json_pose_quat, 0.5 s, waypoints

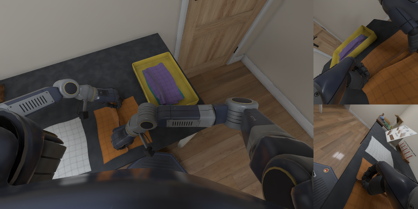R 190 151 24, 0 1 -100, -44 90 1, 0, tips 17 44 122, 22 58 125, 5 57 124, -13 54 122, -28 56 110. L 362 236 27, 1 -2 -100, -44 90 -2, 0, tips 15 -48 121, 21 -57 125, 4 -56 124, -13 -54 122, -28 -55 109. Base. Head 6 64. Camera 94 8 653, 43 4 -90, 10 -99 0
{"right": {"position": [0.190, 0.151, 0.024], "rotation": [0.003, -0.224, 0.975, 0.005], "gripper": 0.000, "thumb": [0.017, 0.044, 0.122], "index": [0.022, 0.058, 0.125], "middle": [0.005, 0.057, 0.124], "ring": [-0.013, 0.054, 0.122], "little": [-0.028, 0.056, 0.110]}, "left": {"position": [0.362, 0.236, 0.027], "rotation": [0.001, -0.225, 0.974, -0.008], "gripper": 0.000, "thumb": [0.015, -0.048, 0.121], "index": [0.021, -0.057, 0.125], "middle": [0.004, -0.056, 0.124], "ring": [-0.013, -0.054, 0.122], "little": [-0.028, -0.055, 0.109]}, "base": [0.000, 0.000, 0.000], "head": [0.101, 1.120]}

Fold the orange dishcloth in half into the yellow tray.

{"right": {"position": [0.190, 0.151, 0.046], "rotation": [0.003, -0.225, 0.974, 0.005], "thumb": [0.017, 0.054, 0.118], "index": [0.020, 0.048, 0.121], "middle": [0.005, 0.054, 0.123], "little": [-0.028, 0.055, 0.110]}, "left": {"position": [0.362, 0.236, 0.049], "rotation": [0.001, -0.225, 0.974, -0.009], "thumb": [0.015, -0.042, 0.124], "index": [0.021, -0.051, 0.125], "middle": [0.004, -0.052, 0.125], "ring": [-0.013, -0.050, 0.122], "little": [-0.028, -0.052, 0.109]}, "head": [0.101, 1.119]}
